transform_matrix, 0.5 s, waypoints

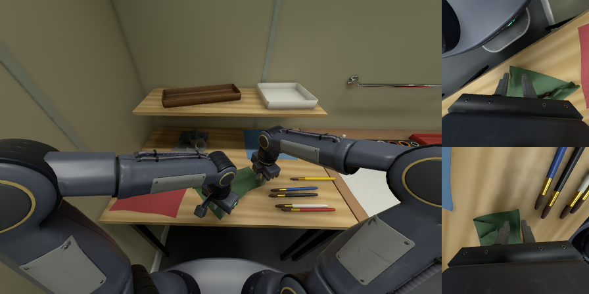R 419 -165 35, 0 0 -100, -91 -42 0, 25. L 292 4 40, 0 0 -100, 61 79 0, 28. Base. Head 0 42. Camera 55 -1 550, 74 0 -67, 0 -100 0
right matrix: 0.422 -0.907 -0.001 0.419 -0.907 -0.422 0.000 -0.165 0.000 0.001 -1.000 0.035; gripper: 0.025
left matrix: -0.790 0.613 -0.001 0.292 0.613 0.790 0.004 0.004 0.003 0.003 -1.000 0.040; gripper: 0.028
base: 0.000 0.000 0.000
head: -0.001 0.735

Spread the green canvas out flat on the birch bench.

right matrix: 0.422 -0.907 -0.001 0.419 -0.907 -0.422 -0.001 -0.165 0.000 0.001 -1.000 0.014
left matrix: -0.796 0.605 0.000 0.293 0.605 0.796 0.005 0.001 0.003 0.004 -1.000 0.013
head: -0.001 0.736
